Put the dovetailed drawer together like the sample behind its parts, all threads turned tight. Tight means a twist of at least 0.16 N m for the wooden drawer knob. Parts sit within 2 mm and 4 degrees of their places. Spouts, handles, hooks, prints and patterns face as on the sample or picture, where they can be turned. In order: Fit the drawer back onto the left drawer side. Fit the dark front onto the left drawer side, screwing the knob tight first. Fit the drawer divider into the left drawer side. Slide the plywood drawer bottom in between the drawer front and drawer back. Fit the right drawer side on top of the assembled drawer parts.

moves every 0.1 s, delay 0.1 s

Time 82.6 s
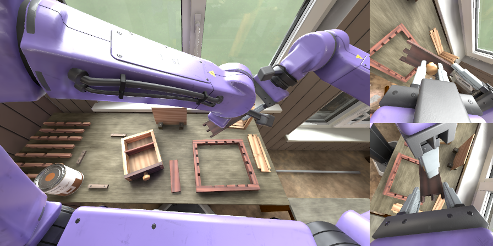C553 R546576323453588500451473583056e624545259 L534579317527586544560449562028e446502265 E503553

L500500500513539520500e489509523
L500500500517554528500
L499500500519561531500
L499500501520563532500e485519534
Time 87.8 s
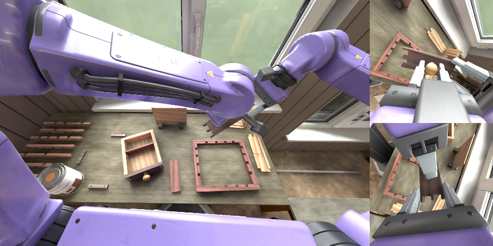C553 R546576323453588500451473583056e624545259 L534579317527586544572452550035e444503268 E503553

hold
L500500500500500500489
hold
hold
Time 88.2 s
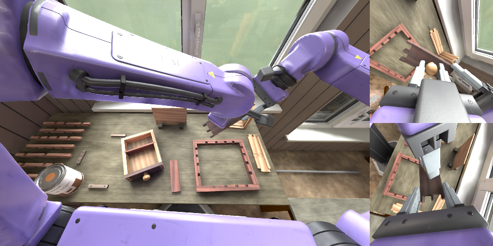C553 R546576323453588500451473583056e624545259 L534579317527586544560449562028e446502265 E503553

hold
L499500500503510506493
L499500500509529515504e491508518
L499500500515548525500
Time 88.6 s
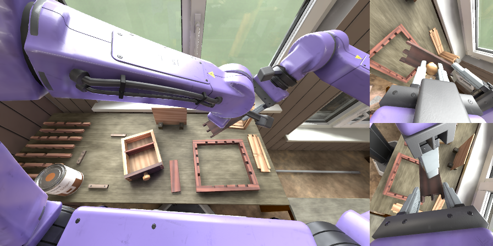C553 R546576323453588500451473583056e624545259 L534579317527586544565450558028e445503266 E503553

L500500500519559530500e485516534
L500500500520562532500
L500500500520563532500e487520533
L500500500520563533500
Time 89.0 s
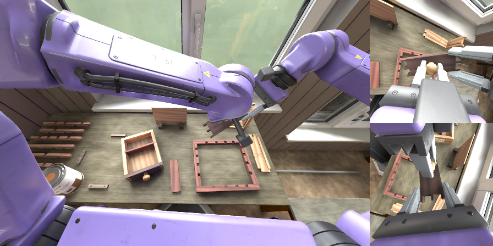C553 R546576322453588500450473583056e625545259 L534579317527585544596471496028e441507275 E503553

L500500500520563533500e490522530
L500499500520563533500
L500500500520563533500e493523527
L500500500520564533500
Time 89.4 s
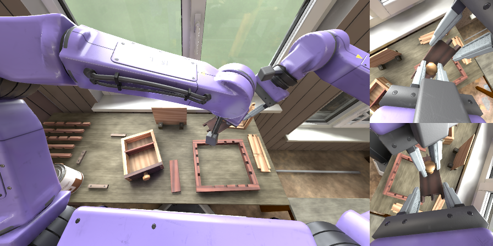C553 R546576322453588500450473583056e624545259 L534579317527586544564518426028e437515286 E503553

L500500500520564532500
L500500500520564532500e496522521
L500500500521563532500
L500500500521563532500e498523520
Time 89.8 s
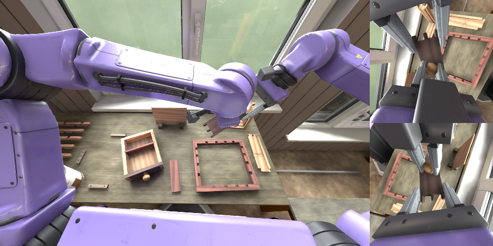C553 R546576322453588500450474583056e624545259 L534579317527586544500545411028e436520291 E503553

L500500500521563532500
L500500499520564533500e500524518
L500500499520564533500
L500500499520564533500e501524515
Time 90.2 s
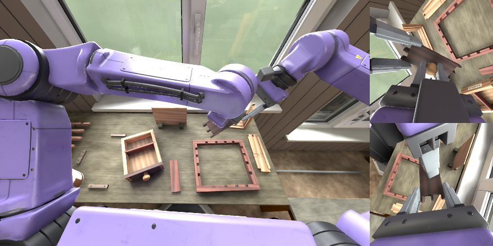C553 R546576322453588500450474583056e624545259 L534579317527586544423546457028e435529299 E503553

L500500500520564532500
L500500500517553527500
L500500500511534517500e501512507
hold
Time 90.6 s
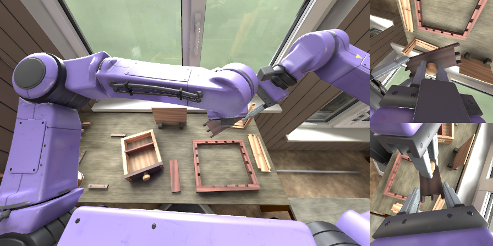C553 R546576322453588500451474583056e624545259 L534579318527586544404523515028e436534302 E503553

hold
hold
hold
L500499499500500500510
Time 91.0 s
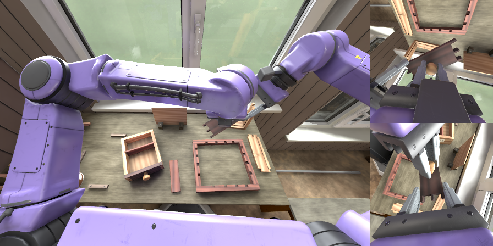C553 R546576322453588500451473583056e624545259 L534579318527586544405518524028e436536303 E503553

L500499499500500500507
hold
hold
L499500500499497498500
L499500500494480490500
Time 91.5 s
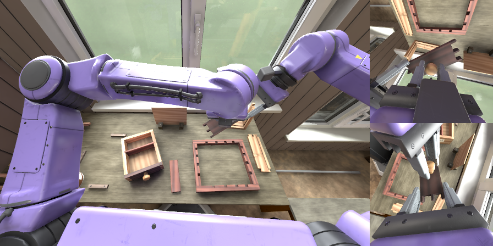C553 R546576323453588500451473583056e624545259 L534579317527586544405518524035e436536303 E503553

L499500500487461480500e499487493
L500500500482445472500
L500500500480439469500e499481488
L500500500480437468500
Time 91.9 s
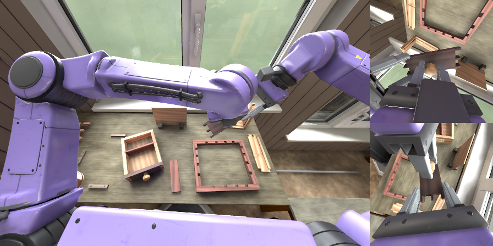C553 R546576323453588500451473583056e624545259 L534579317527586544407535489035e435533301 E503553

L500499500480437468500e500479485
L500499500480436468500
L500499499479436467500e501479484
L500500500479436467500
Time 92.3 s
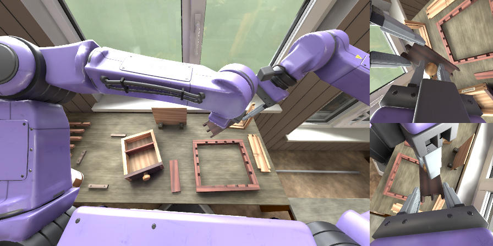C553 R546576323453588500451473583056e624545259 L534579317527586544455552427035e436525296 E503553

L500500500480437467500e502480482
L500500500480437468500
L500499499480437468500e504480478
L500499499479437467500
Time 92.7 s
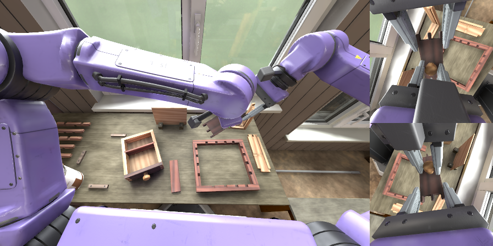C553 R546576323453588500451473583056e624545259 L534579318527585544533535412035e436518290 E503553

L499499500479436467500e506480476
L499500500479436467500
L500500500480436468500e509480473
L500500500480437468500
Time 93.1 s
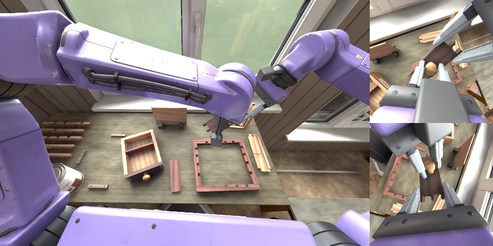C553 R546576323453588500451473583056e624545259 L534579317527586544589495455035e438511282 E503553

L500499500480437468500
L500499500480437467500e513483468
L500499500481440469500
L500500499486456477500
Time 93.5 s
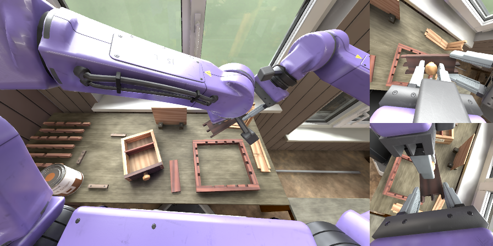C553 R546576323453588500451473583056e624545259 L534579317527586544582456535035e444504269 E503553

hold
hold
L499499500499498499489
L499500500500500500500
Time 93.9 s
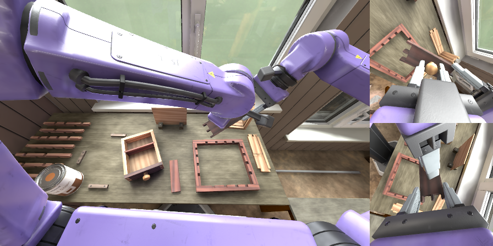C553 R546576323453588500451473583056e624545259 L534579317527586544560449561035e445503266 E503553

hold
L500500500500500500493
L500500500501504502500
L500500500506520510500e494505513
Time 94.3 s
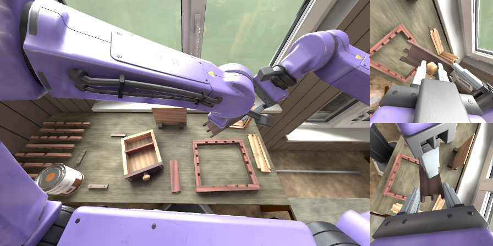C553 R546576323453588500451473583056e624545259 L534579317527586544560449562028e445503266 E503553

L500500500513539520500
L499500500518554528500e485515531
L499500500520561531500
L500500500520563532500
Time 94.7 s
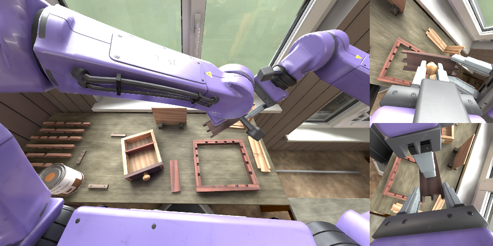C553 R546576323453588500451473583056e624545259 L534579317527585544588460524028e443505271 E503553

L500499500520563533500e488520532
L500499500520563533500
L500499500520563533500e491522530
L500500501520563533500
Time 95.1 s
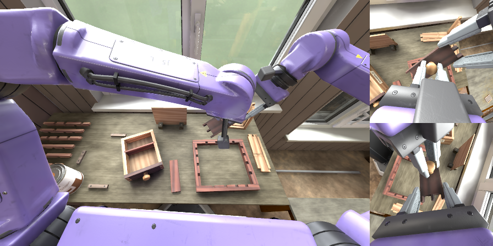C553 R546576323453588500451473583056e624545259 L534579317527585544588497452028e439511281 E503553

L500500500520564533500e494523525
L500500500520564533500
L500500500520563532500e496523522
L500500500520563532500
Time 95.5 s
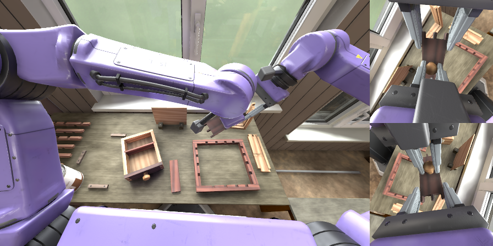C553 R546576322453588500451473583056e624545259 L534579317527586544520540410028e436520291 E503553

L500500500520563532500e498523520
L500500500520564533500
L500500499520564533500e500524518
L500500500520564533500
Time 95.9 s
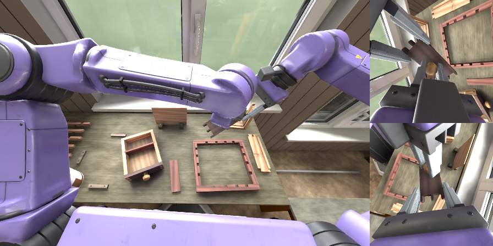C553 R546576322453588500451474583056e624545259 L534579318527586544453552429028e435525296 E503553

L500500499520563532500e501523515
L500500500520563532500
L500500499519560531500e502522513
L500500499514544523500
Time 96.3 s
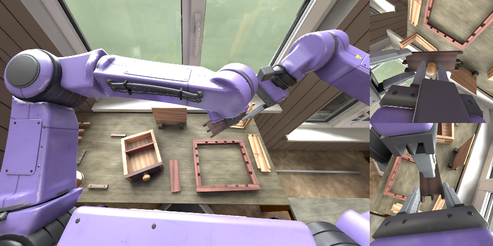C553 R546576322453588500450474583056e624545259 L534579318527586544405530501028e436534302 E503553

L500500499508525513500
hold
hold
hold
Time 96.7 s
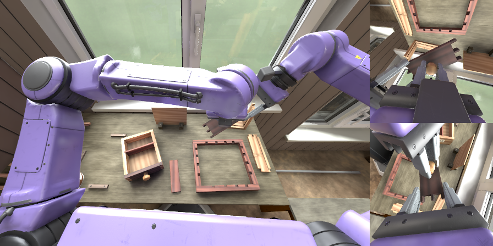C553 R546576322453588500450473583056e624545259 L534579317527586544404518524028e436537303 E503553

hold
L500501500500500500510
L500501501499497498507
L500501501494480490500
L500501501487461480500e499487493
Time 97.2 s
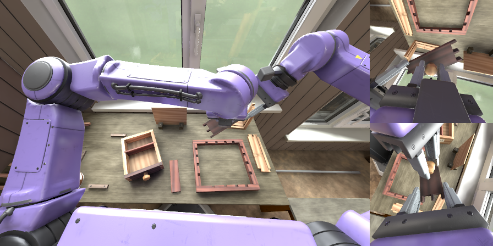C553 R546576323453588500451473583056e624545259 L534579318527586544404519522035e436537303 E503553

L500500500482445472500
L500500500480439469500e499480488
L499499500480437468500
L500500499480436468500e500480486
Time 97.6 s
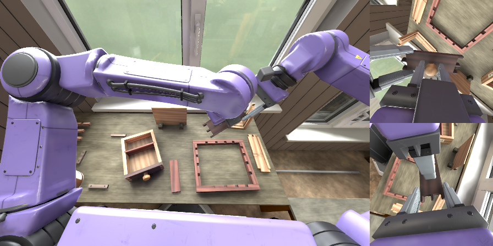C553 R546576323453588500451473583056e624545259 L534579318527586544419545463035e436531300 E503553

L500500499480436467500
L500500499480436467500
L500499500479437467500e501479483
L499499500479437467500
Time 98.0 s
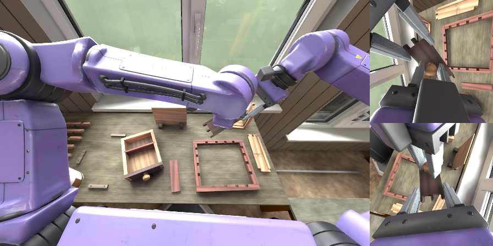C553 R546576323453588500451473583056e624545259 L534579318527585544493548412035e436522293 E503553

L500499500479437467500e503481482
L500500500480436468500
L500500500479436468500e506480478
L500500500480437468500
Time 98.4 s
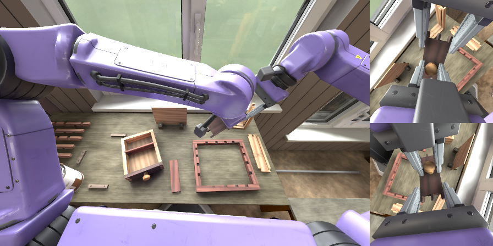C553 R546576323453588500451473583056e625545259 L534579318527586544559522422035e437517289 E503553

L499499500480437467500e506481476
L499499500480437467500
L500499499479437467500e510481473
L500500500479437467500
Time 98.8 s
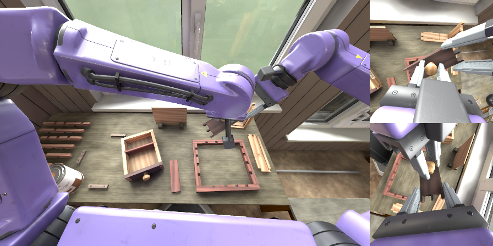C553 R546576323453588500451473583056e624545259 L534579318527585544596480480035e439510281 E503553

L500500500479436468500e513483469
L500500500481440469500
L500499500486456478500
hold
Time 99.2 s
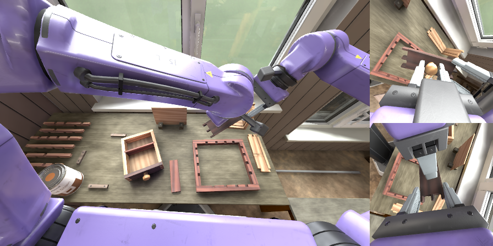C553 R546576323453588500451473583056e624545259 L534579318527586544567450555035e444504268 E503553

L499500500497491496500
L499500500499498499489
hold
hold
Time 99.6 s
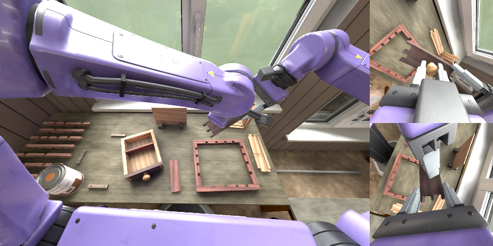C553 R546576323453588500451473583056e624545259 L534579318527586544560450562028e445503267 E503553

L500500500500500500493
L500500500502503502500
L500500500507520510504e494505513
L500500499513539520500
L500500500517555528500e485515533
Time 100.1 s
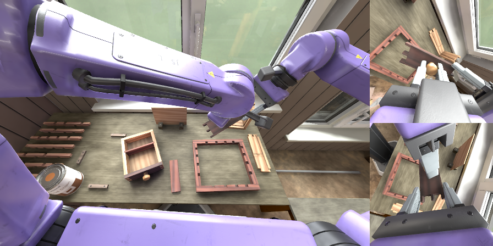C553 R546576323453588500451473583056e624545259 L534579318527586544569451553028e445503268 E503553

L500500500519561531500
L500500500520563532500e486520534
L500500500520563532500
L500500500520564533500e489522530
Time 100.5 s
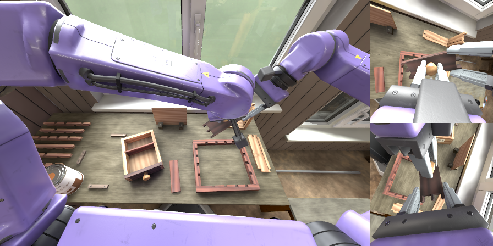C553 R546576322453588500450474583056e624545259 L534579318527586544596476487028e440508277 E503553

L500500500520563533500
L500500500520563533500e492523526
L500500500520563532500
L500500500520564532500e494524524
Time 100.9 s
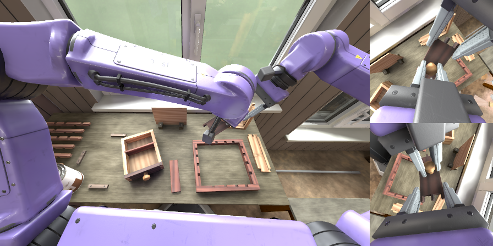C553 R546576322453588500450473583056e624545259 L534579318527585544564518426028e437515286 E503553

L499500500520564533500
L499500500520564533500e497523520
L500500500520563533500
L500500500520563533500e499524518
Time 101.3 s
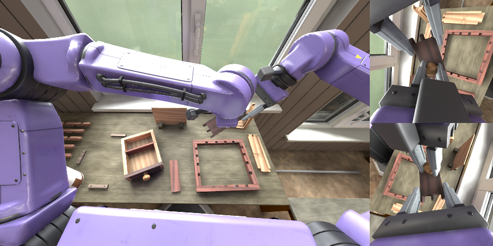C553 R546576322453588500451474583056e624545259 L534579318527586544490548413028e436522293 E503553

L500500500520563532500
L500500500520563532500e500523516
L499500500520564533500
L500500500521564533500e502523514
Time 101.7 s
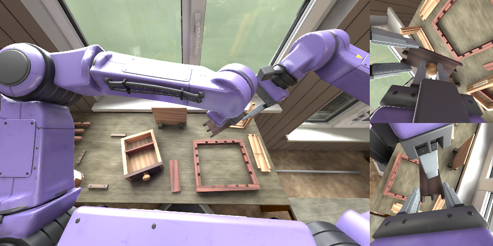C553 R546576323453588500451473583056e624545259 L534579318527586544417544465028e435531300 E503553

L500500500520560531500
L500500500514544522500
L500500500508524513500
L499500499503509505500
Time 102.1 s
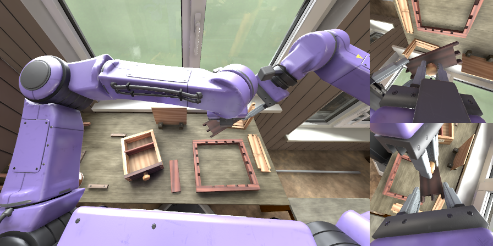C553 R546576323453588500451473583056e624545259 L534579318527586544404521519028e436536303 E503553

hold
hold
hold
L500499500500500500510
L500499500500500500507
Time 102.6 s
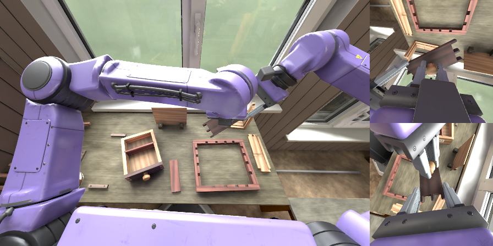C553 R546576322453588500451473583056e624545259 L534579318527585544405518524028e436536303 E503553

hold
hold
L500500500496489495500e500499500
L500500500490470485500
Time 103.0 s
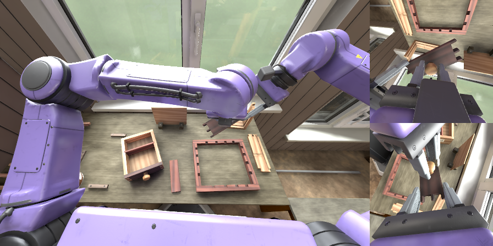C553 R546576323453588500451473583056e624545259 L534579318527586544404519522035e436536303 E503553

L500500500485452476500e499485492
L500500500482441470500
L500500499480438468500e499479487
L500500499480437467500
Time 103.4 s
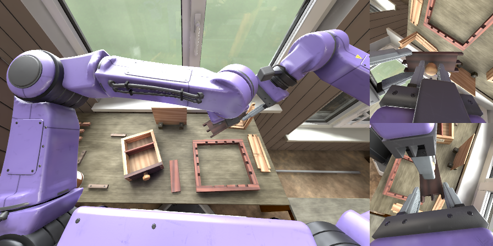C553 R546576323453588500451473583056e624545259 L534579318527585544419545463035e436531300 E503553

L499500499479436467500e500480486
L499499500479436468500
L500499500479436468500e501480484
L500499500480437468500
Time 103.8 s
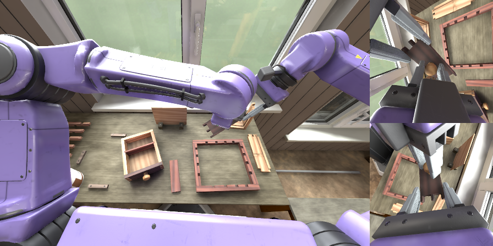C553 R546576323453588500451473583056e624545259 L534579318527586544483549414035e436524295 E503553

L500500500480437467500e503479482
L500500500480437467500
L500500500479436467500e504480480
L500500500479436468500
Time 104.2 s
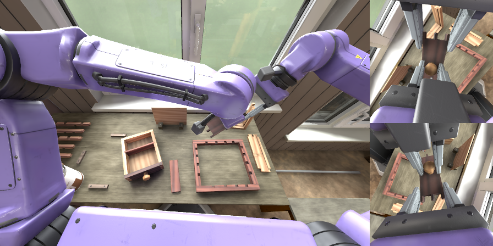C553 R546576323453588500451473583056e624545259 L534579318527585544550526418035e436519290 E503553

L500499500479436468500e507480476
L500499500480437468500
L499499499480437467500e508481473
L499500499480437467500
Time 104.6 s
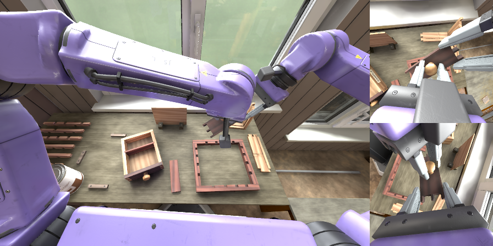C553 R546576323453588500451473583056e624545259 L534579318527586544595485472035e439512282 E503553

L499500499480437467500e511483471
L500499500480437468500
L500499500483447473500
L500499500489466483500
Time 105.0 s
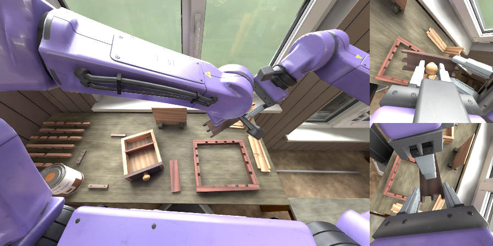C553 R546576323453588500451473583056e624545259 L534579318527586544577453543035e442505272 E503553

L500500500495484492500
hold
L500500500500499499489
hold
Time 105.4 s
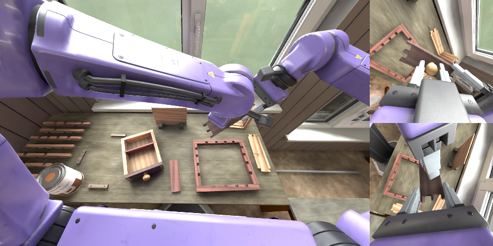C553 R546576323453588500451473583056e624545259 L534579318527586544560450562033e445503267 E503553

L500499500500501500493
hold
L500500500503511505500e495504509
L500500500510529515500
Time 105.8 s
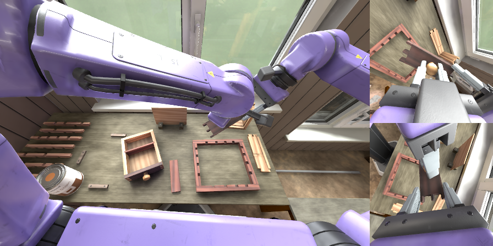C553 R546576323453588500451473583056e624545259 L534579318527586544562450560028e445503268 E503553

L500500500516548524500e487513528
L499500500519559530500
L499500500520563532500e486520534
L500500500520563532500
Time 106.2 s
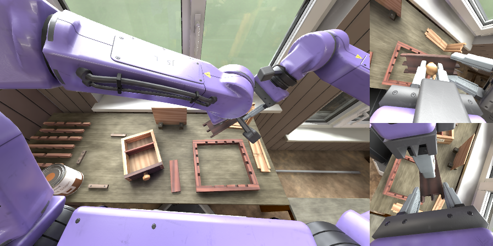C553 R546576323453588500451474583056e624545259 L534579318527585544592463515028e442506274 E503553

L500500500520563532500e489522530
L500499500520563532500
L500499500520563533500e492523527
L500500500520563533500
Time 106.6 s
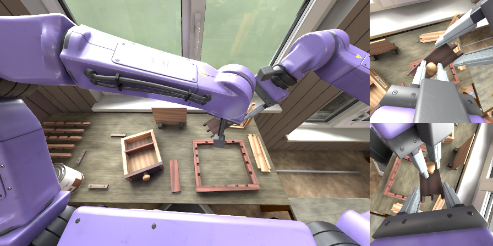C553 R546576322453588500451474583056e624545259 L534579318527585544583502445028e438513284 E503553

L500500500520563533500e495523524
L500500500520564533500
L500500500520564533500e497523521
L500500500520564533500
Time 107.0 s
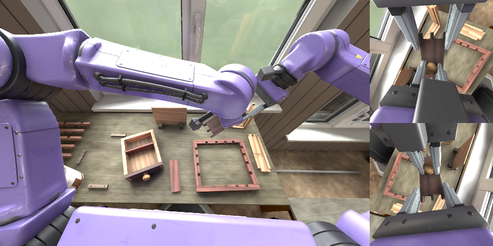C553 R546576322453588500451474583056e624545259 L534579318527586544520540411028e436520291 E503553

L500500500520563532500e498523518
L500500500520563532500
L500500500520563532500e500523516
L499500499520564533500
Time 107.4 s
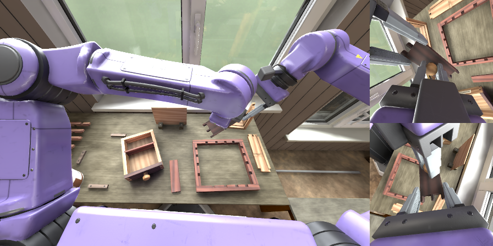C553 R546576323453588500451474583056e624545259 L534579318527586544444551435028e435527297 E503553

L500500499520564533500e502524515
L500500500520564533500
L500500500517553527500
L500500500511534518500
